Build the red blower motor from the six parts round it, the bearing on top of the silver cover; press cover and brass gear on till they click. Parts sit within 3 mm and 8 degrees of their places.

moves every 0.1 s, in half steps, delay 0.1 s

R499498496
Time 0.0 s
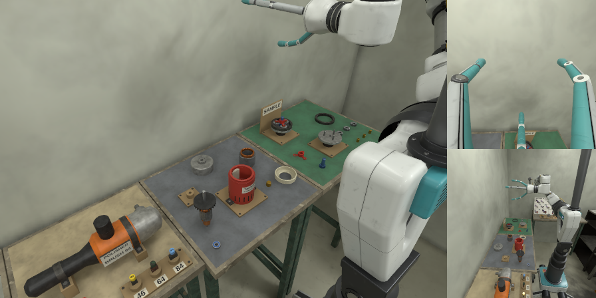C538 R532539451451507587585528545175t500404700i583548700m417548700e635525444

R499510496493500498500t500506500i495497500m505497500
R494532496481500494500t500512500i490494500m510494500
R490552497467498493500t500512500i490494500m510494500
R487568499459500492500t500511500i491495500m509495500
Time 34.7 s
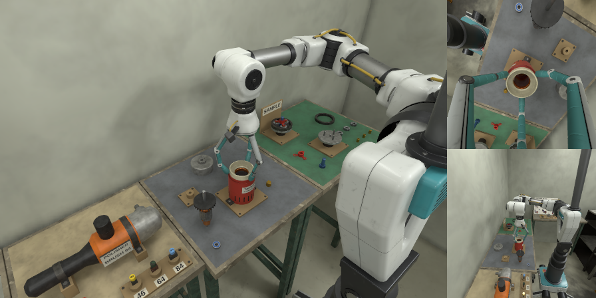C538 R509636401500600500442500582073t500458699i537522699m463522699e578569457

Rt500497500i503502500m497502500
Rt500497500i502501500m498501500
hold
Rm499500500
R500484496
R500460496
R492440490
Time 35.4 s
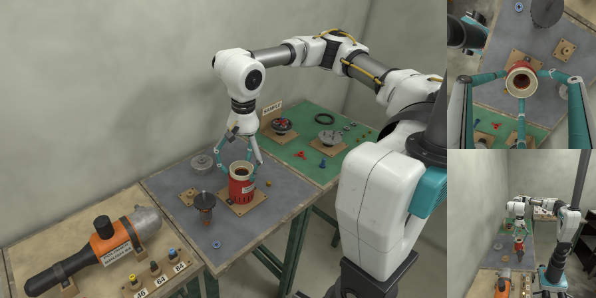C538 R509635401500600500442500582077t500456699i539523699m461523699e578568457

R481432477
R460436455t500502500i497498500m503498500
R437446429t500508500i490494499m510494499
R419454409t500503500i496497500m504497500
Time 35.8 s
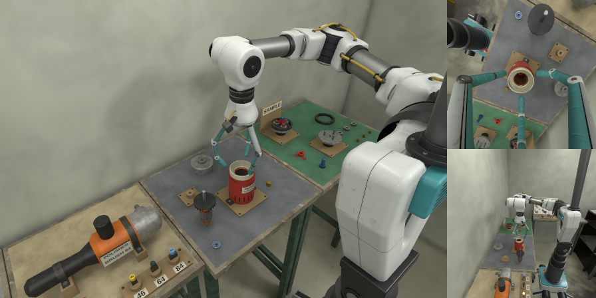C538 R506626397500600500442500582073t500457699i537522699m463522699e571563453

R408462396t500498500i503501500m497501500
R407474394i506503501
R412484401e401480428
R427500418m499501500e422490440
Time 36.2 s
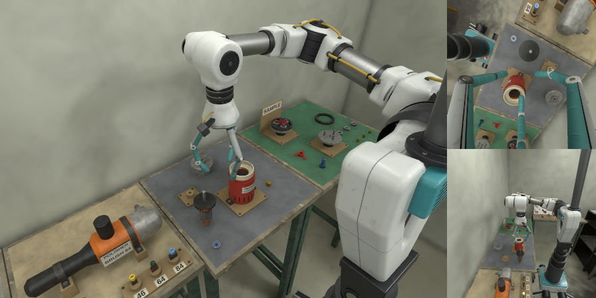C538 R492620382500600500442500582073t500457699i537521699m463521699e552559442

R448516441
R470522464t500500501
hold
R495508491
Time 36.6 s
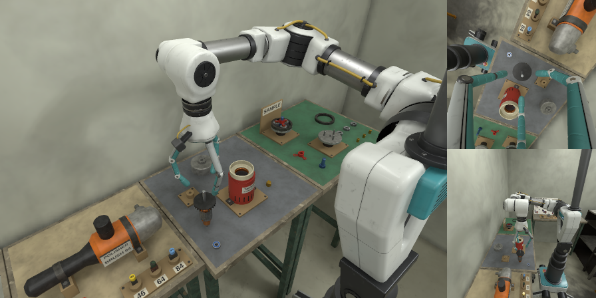C538 R484622374500600500442500582074t500457700i538522700m463522699e545559437

hold
hold
hold
hold
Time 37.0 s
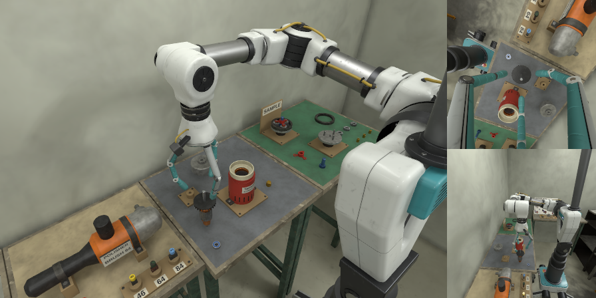C538 R484623373500600500442500582074t500457700i538522700m463522699e545559437

R500522496
R500546496
R500568496
R499576496
R500568496
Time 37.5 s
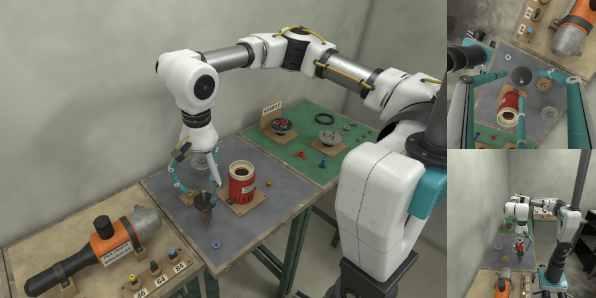C538 R484630373500600500442500582074t500457700i538522700m463522699e545564437

R500554496
R500534496
hold
R499506498
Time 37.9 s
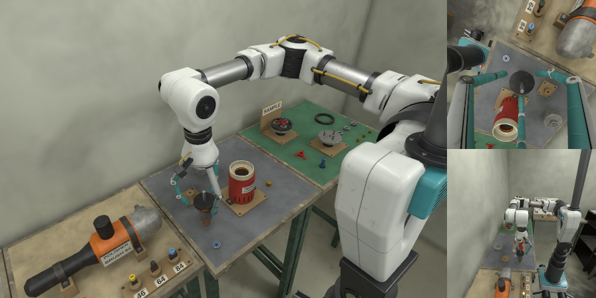C538 R484638373500600500442500582074t500457700i538522700m463522699e545568437

Rt500503500i497499500m502499501
Rt500509500i493496500m507496501
R499500498t500501500i499499500m501499500
Rt500507498i491495498m509495498
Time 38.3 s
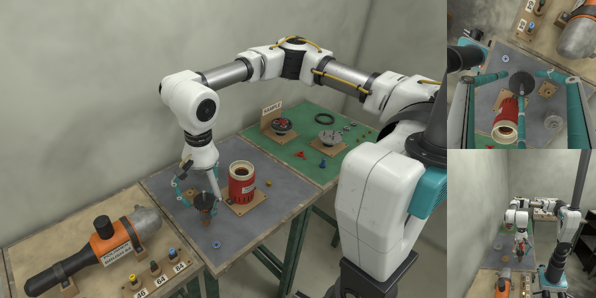C538 R484639373500600500442500582063t500463700i533519700m467519700e545568437

Rt500503500i498499500m503498500
Rt500505500i496498500m504498500
Ri496497500m505497500
Rt500510497i485491496m515491496
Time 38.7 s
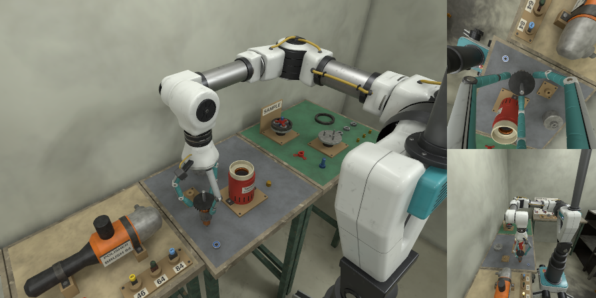C538 R484639373500600500442500582057t500466700i530518699m469518700e545568437

Rt500518495i475486493m525486493
Rt500520495i473485492m526485492
hold
Rm526486492
